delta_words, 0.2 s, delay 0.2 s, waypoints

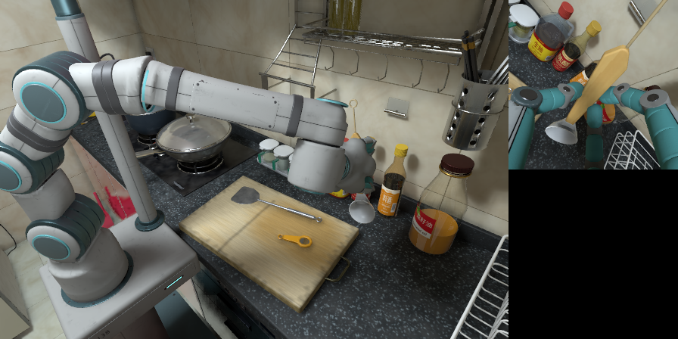R 223 437 607, 52 50 69, 85 -22 -48, 20, tips 0 -25 179, 14 11 175, -14 10 175. Camera 1538, -5 58 81, 100 8 0

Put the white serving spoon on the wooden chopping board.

R left 32 down 20 tipnear 10 ccw 8 close 16t500519490i503488498m497488498
